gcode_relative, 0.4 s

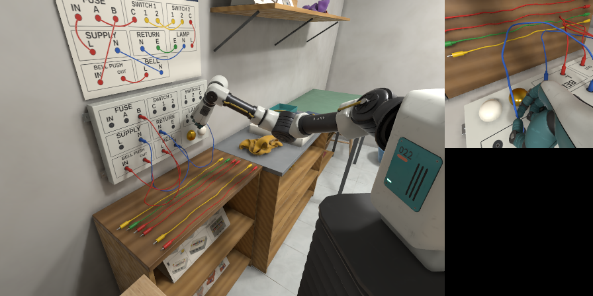R 487 -686 1030, 28 -81 -51, 41 58 -70, 0, tips 18 36 106, 19 53 108, 7 43 72, -10 40 64, -21 39 57. Base. Camera 423 307 1404, -4 -88 -47, -100 4 0

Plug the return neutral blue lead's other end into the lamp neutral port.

G91 G1 X5.6 Y-7.8 Z-1.0
M100 (thumb) 0.5 1.8 -0.6
M100 (index) 0.7 -2.6 -0.2
M100 (middle) 0.1 0.1 -4.1
M100 (ring) 0.1 -0.1 -3.9
M100 (little) 0.8 1.3 -2.3
